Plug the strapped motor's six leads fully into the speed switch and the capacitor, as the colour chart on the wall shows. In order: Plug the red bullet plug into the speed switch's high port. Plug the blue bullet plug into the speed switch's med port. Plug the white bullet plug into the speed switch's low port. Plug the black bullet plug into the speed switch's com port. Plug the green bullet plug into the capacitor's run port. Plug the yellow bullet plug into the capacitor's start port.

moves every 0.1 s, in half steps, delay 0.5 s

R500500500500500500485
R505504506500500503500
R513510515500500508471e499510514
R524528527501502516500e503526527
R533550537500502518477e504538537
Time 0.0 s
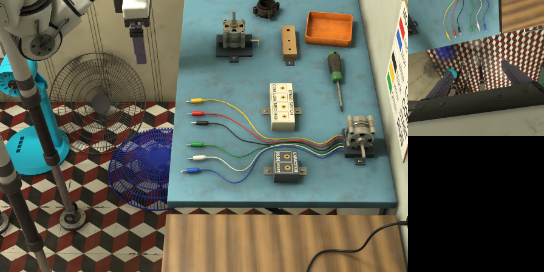C548 R457726517501600500500500400110e458711595

R539570540500502521500e499542547
R539580543500502521484e487530552
R536586540500502521500e488530546
R535588539502502520485e488526540
R532590536502502520500e493528531
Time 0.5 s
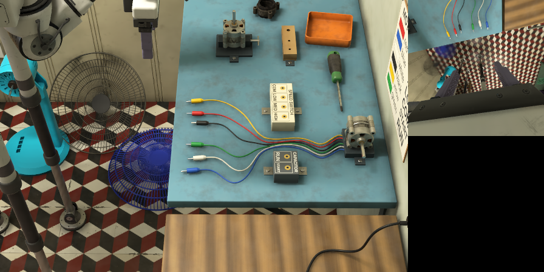C548 R460730521493600500499500400074e459714598

R531588534500502521485e491520526
R529590533500502521500e499532520
R529592533502500520500e501526513
R527594530502502520500e505526506
R525592528502502520500e506516500
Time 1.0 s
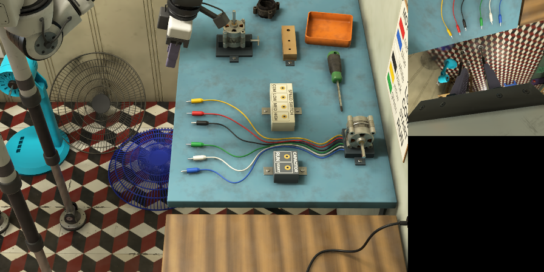C548 R470752531474597501497500400037e457723610

R524592527500502521500e512522495
R523592525502502520500e517538492
R517584519502502520500e521534484
R512572513503502521500e518522481
R507550507502502517500e517516480
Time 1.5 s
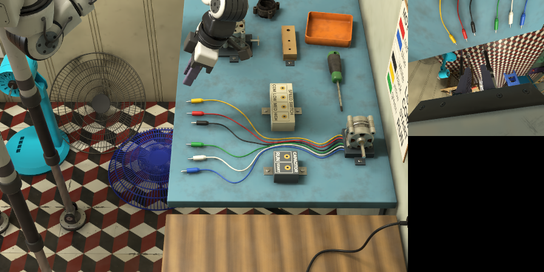C548 R477775539456590502495500400022e456730615

R503532503502500511500
R501516501501500507500
R501506501
hold
R500500500
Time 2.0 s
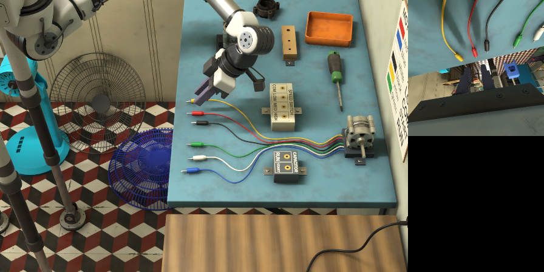C548 R481797545439579504494500400022e461737612

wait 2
R496514496
R493528493
R495536491
R497532494
R499524499
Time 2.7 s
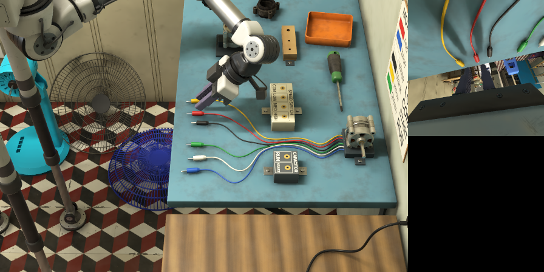C548 R482800545436576504494500400022e462740610

R500516500
hold
hold
R500506500499500499478
hold
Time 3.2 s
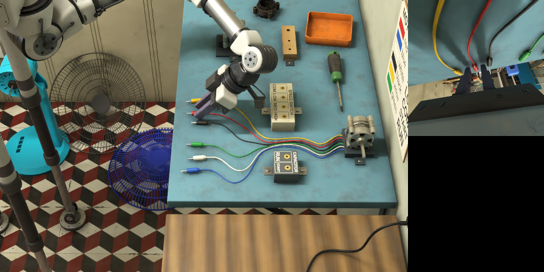C548 R481807543436576504494500400022e463744609

hold
hold
R499506499500500500500
hold
hold
hold
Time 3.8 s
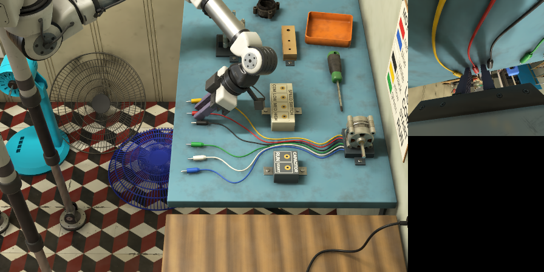C548 R481807543436577504494500400023e463745610

R499496499499500490500
R501484499498500480500
R507462499497500470500
R516444497496498463500e469436525
R527438494497498460500e469430517
R536440492497500460500e474440510
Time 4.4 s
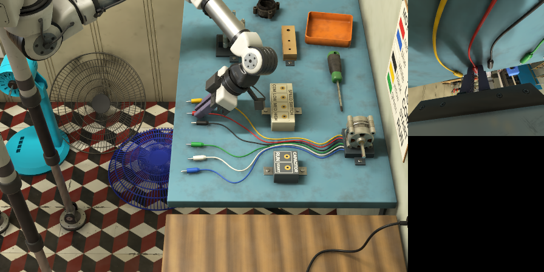C548 R481807544436577504494500400010e464745609

R544448490498500462500
R549452489498500462500e485476508
R556458488497498460500e491496508
R560464486497498460500e493492504
R563470487498500459500e496494501
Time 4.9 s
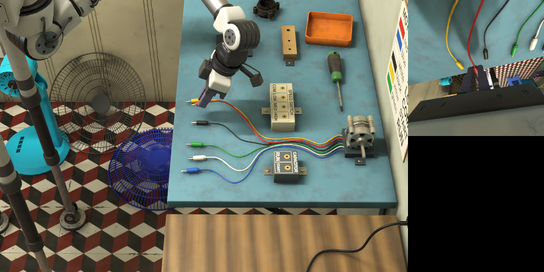C548 R485796543462592502494500400010e457732614

R563474487498500459500e503512503
R565482485497500460500e505516503
R567486485497498460500e503502497
R569490484498500459500
R567496485498500459500
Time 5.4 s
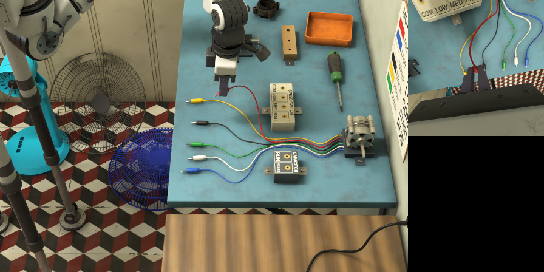C548 R499785540496600500495500400010e454726616

R567504485498500459500
R567512485498498462500
R562522485498498462500
R554532489498500459500
R539538492498500459500
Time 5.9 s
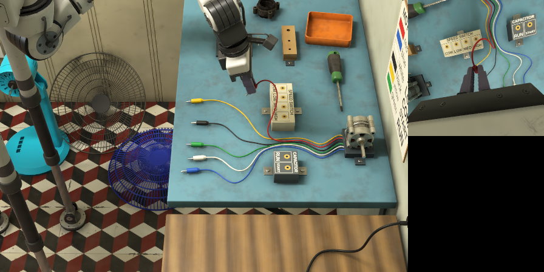C548 R516780536532595499495500400010e454727616

R523540496498500462500
R509532498499500469500
R501520499500500479500
R500510500
R500506500500500497500
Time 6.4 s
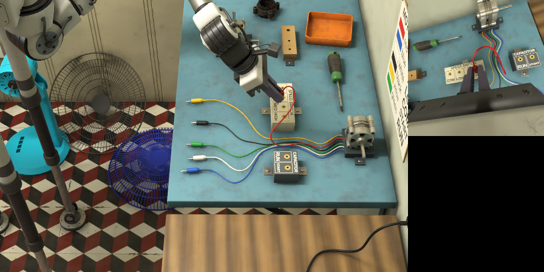C548 R532785533563578498496500400010e456729614

hold
hold
hold
hold
hold
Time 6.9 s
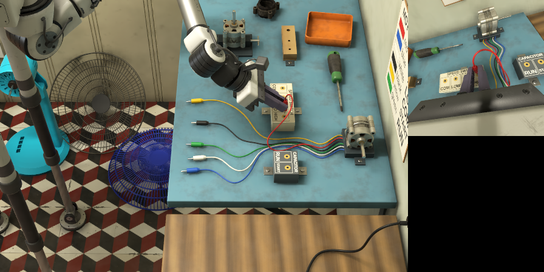C548 R534791532577564498497500400010e457734615

R501508501
R501514501
R500514500
R500512500
R500514500
R500518500
R500522500
R500528500
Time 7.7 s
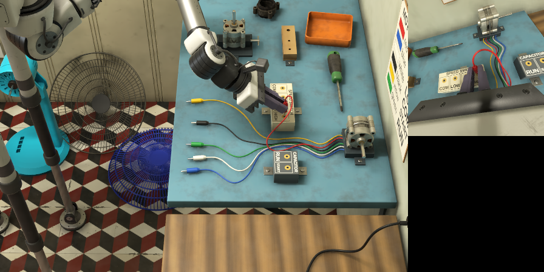C548 R534793532577564498497501400010e458735615

R500532500500500503500
R500536500500500506500
R500530500
R500528500
R500520500
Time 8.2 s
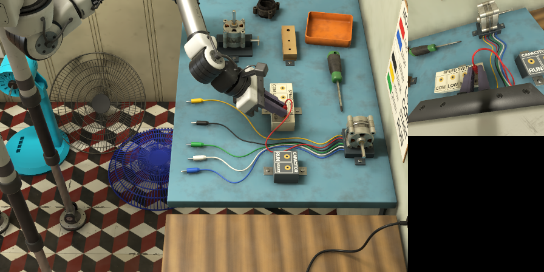C548 R534796532578563498497500400010e458737615

R500510500501500507500
R500502500e500502500
R500496500500500503500e500502500
hold
hold
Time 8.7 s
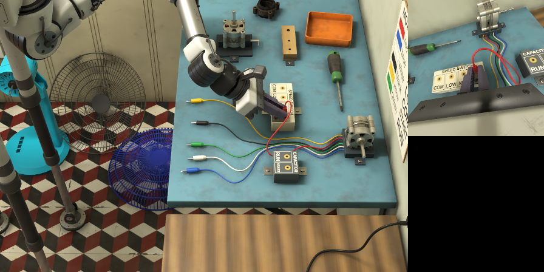C548 R534797532579562497497500400010e459739615

hold
R500496500500500500512
hold
hold
hold
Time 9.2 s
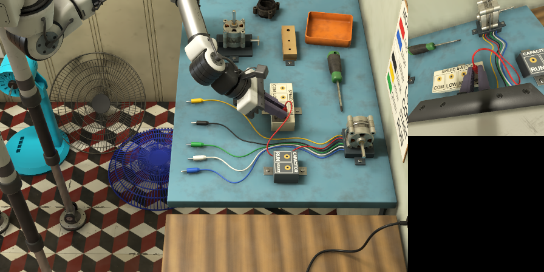C548 R534797532577563498497500400010e458739616

hold
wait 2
R492494500
R483488499501500501500
R470480497501500510500
R459476493500498518500
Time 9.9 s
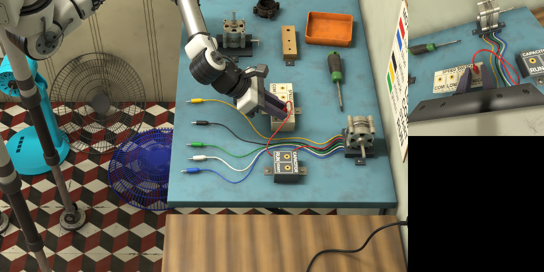C548 R534797532577563498497500400022e458739616

R450472489500496530500
R444476483501496537500
R443480476501498540500
R442486471502498541500
R444488470502498541500
R445492469501496540500
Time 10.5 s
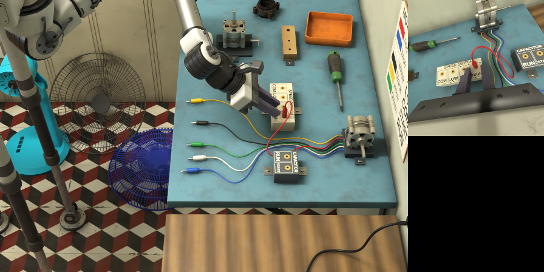C548 R528793532573568498497500400022e457734616

R447496467499496541500
R447500464499496541500
R447502464499498541500
R447504464501498540500
R448506463501496540500
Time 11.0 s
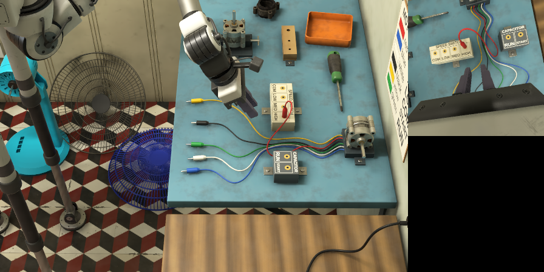C548 R514788525546589500499501400022e459728610

R450508462499496541500
R450512462499496541500
R450514462498498540500
R451518460498498540500
R454522461498496540500
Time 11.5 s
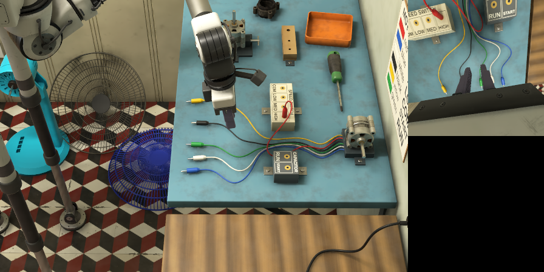C548 R500788516511599500502500400022e465730601

R457526464499496538500
R461530468498496540500
R469532474498498540500
R481532482496498538500
R491524490498498528500
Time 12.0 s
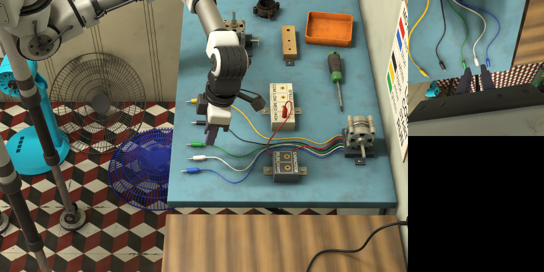C548 R487791506476597498505500400022e471738591

R496516496499498520500
R497508500
R500504500498498504500
hold
R500500500500500500500
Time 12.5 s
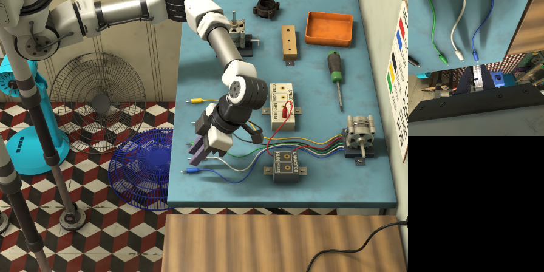C548 R478798498444582495508500400022e475752583

hold
hold
R501512501
R503524500501500501500
R501532499
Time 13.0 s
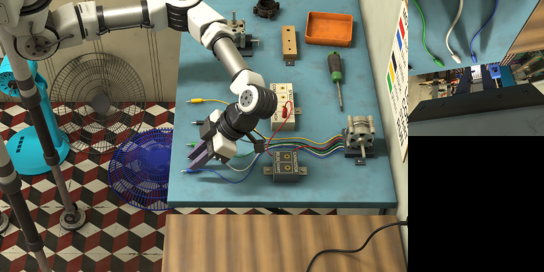C548 R478800498436577494509499400022e475756582

R500530500
R500522500
R500512500
R500506500
R500504500501500499478
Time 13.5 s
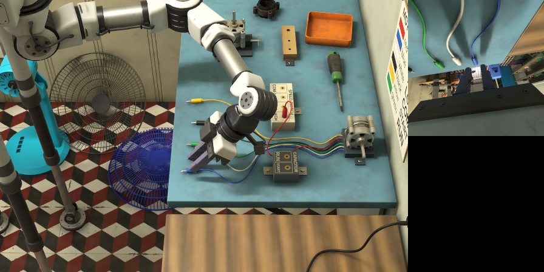C548 R478803498436577494509500400022e475757581

hold
hold
hold
hold
hold
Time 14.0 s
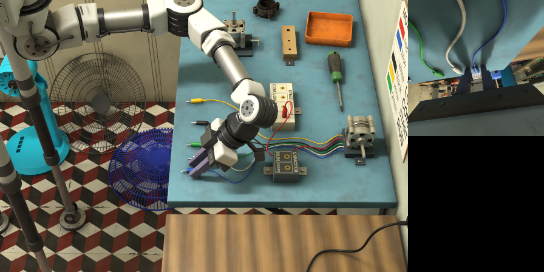C548 R478807498436576494509500400022e475760581

hold
hold
R500492503502502490500
R504478504501502480500
R512454511502502469500
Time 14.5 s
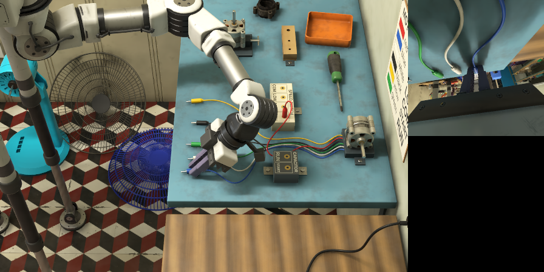C548 R478807498436577494509500400010e475759581

R523438517502502463500
R535434525504504462500
R545440532504504462500
R553448538502504460500
R559456542501504462500
R561464545501504462500
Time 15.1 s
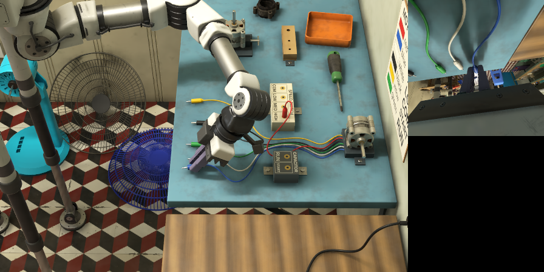C548 R479803499446584496508500400010e475753583

R563470546502504460500
R564474547501502459500
R565478549501502459500e471466545
R567484550499504460500e471472545
R568488549501504462500
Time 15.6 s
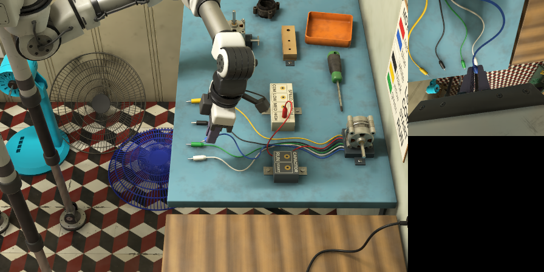C548 R491788507478598499505500400010e471737591

R568494549499504460500
R567498550501502459500
R567504550499502460500
R567510550499502460500
R564522547499504460500
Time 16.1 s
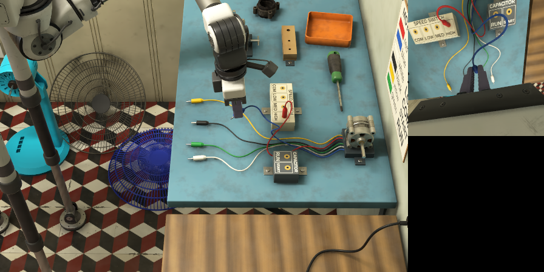C548 R507782520514599501502500400010e464728602

R557532543499504460500
R542538532499504460500
R527538521498502462500
R514530509499502469500
R505520503500502479500
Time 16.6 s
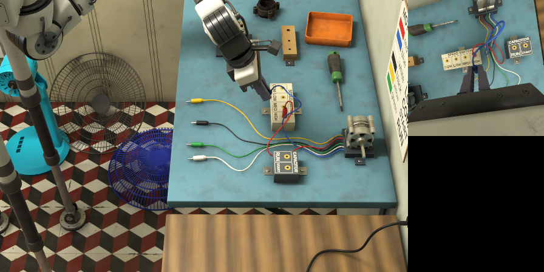C548 R525782533547588500500500400010e457728613

R501512499501502489500
R500506500499500496500
R500502500
hold
R500502500
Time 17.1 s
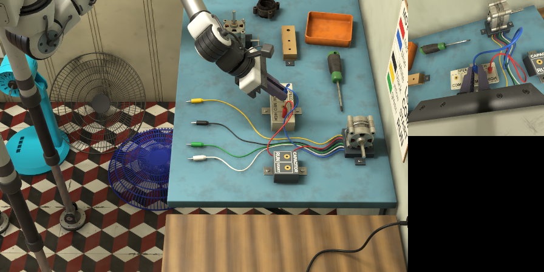C548 R534790541573568498497500400010e453735621

hold
hold
hold
R500502500
R499506501
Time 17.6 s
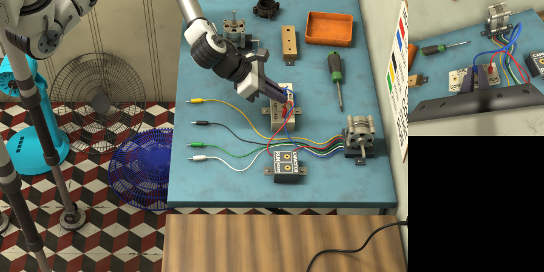C548 R535792540577564498497500400010e453737622

R499510501
R500512500
R500514500
R500518500
R500524500501500501500e504522502
R500530500e506520497
R500532500501500504500
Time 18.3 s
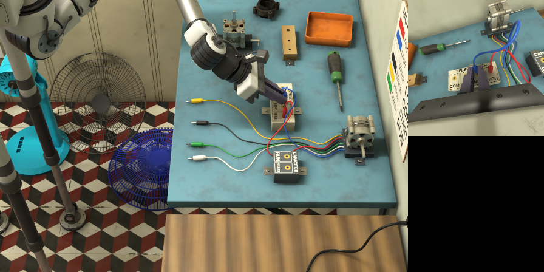C548 R534793541577564498497500400010e453738622

R500538500
R500536500500500508500
R500528500
R500520500
R500510500500500506500
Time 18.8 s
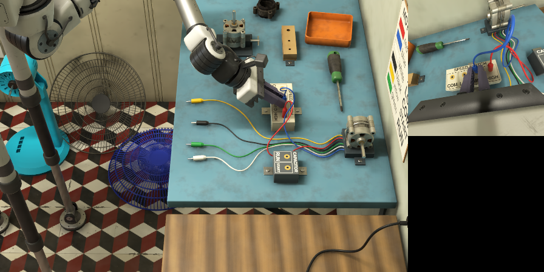C548 R534796541578563498497501400010e454741622

R500502500
R500496500
hold
hold
R500496500500500500512
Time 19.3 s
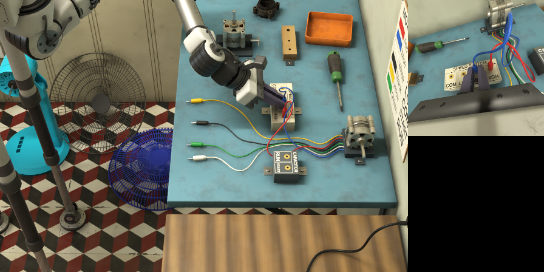C548 R534797541578563498497500400010e454742622

hold
hold
hold
hold
hold
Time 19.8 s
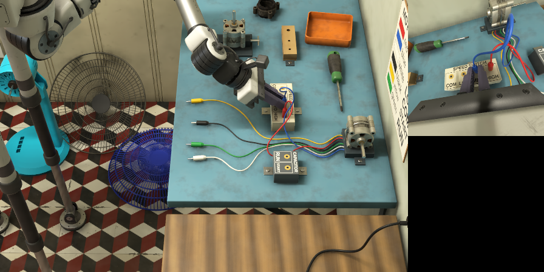C548 R534797541576565498497500400010e454741622

hold
R494494500
R486488499
R470480497501500510500
R459476493502498520500
R452474489501498528500
R448476484502498536500
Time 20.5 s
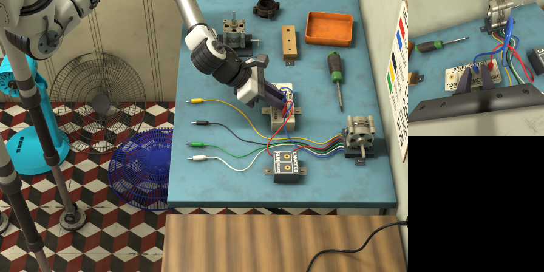C548 R534797541576564498497500400022e454740622

R446478479501496540500
R446482473501496540500e514482474
R446488470501496540500e520494471
R448492469502498541500
R448494469500498543500
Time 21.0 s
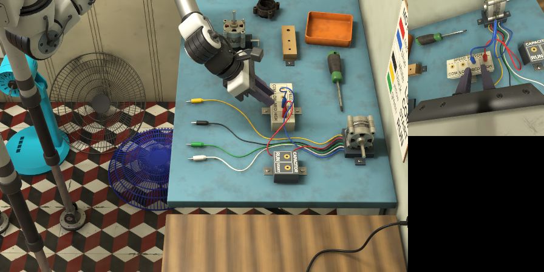C548 R525791539566575499498500400022e452734622

R449498467499496541500
R451502466501496540500
R451504463501496540500
R451506463499496541500
R451508463498496540500
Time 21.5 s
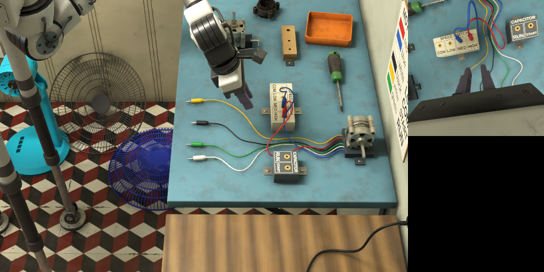C548 R511787532535594501500501400022e456729615

R453510462498498540500
R453514462498498540500
R455518462499496538500
R457522464501496540500
R460526464499496541500
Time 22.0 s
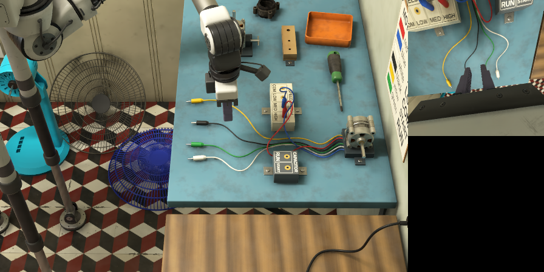C548 R498788522500600500504500400022e463731605

R464530468498496540500
R473532476496496538500
R483532483496498538500
R491524492497498530500
R496516496499498520500
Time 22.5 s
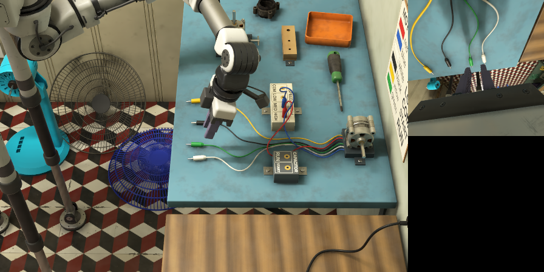C548 R487792512465594499506501400022e469740596

R499508499
R500504500500500503500
hold
hold
hold
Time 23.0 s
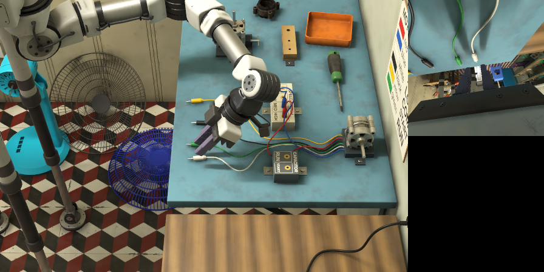C548 R482799508438578495509500400022e473753589

R501512499
R501524499
R500532497
R500530497
R500522500
R501514501
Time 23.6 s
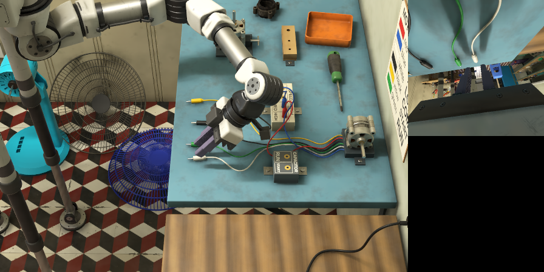C548 R482800508436577495509500400022e474755588

hold
R500502500
R500502500500498500478
hold
hold
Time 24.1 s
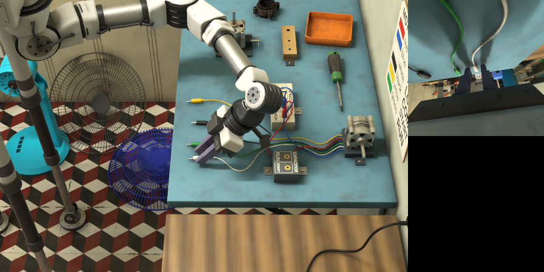C548 R482807507436577495509500400022e474758587

hold
hold
hold
hold
hold
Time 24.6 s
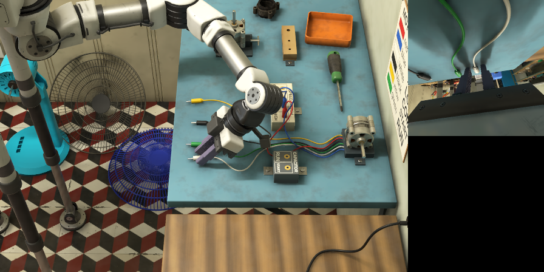C548 R482807507436577494510500400022e474759588

R500490500500502492500e500476506
R503478503502502482500e497458511
R511454509503502470500e493446519
R519440515502504463500e489434523
R533434524502504460500e484428527
R541442531502504460500
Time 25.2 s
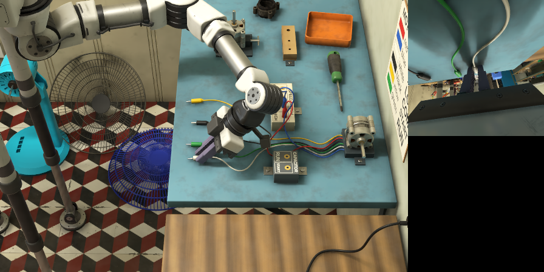C548 R482807507436577494510500400010e474759588

R550448538501502462500
R554456540501502462500
R557462543502502460500
R560468546502504460500
R561474547502504460500
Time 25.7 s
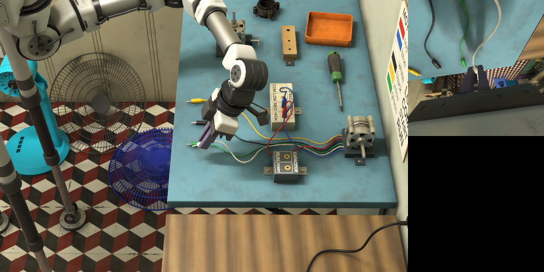C548 R486796510458591497507500400010e471744593

R562480549502504460500
R564484547501504459500
R565488549499502460500
R565492549499502460500
R564498550499504460500
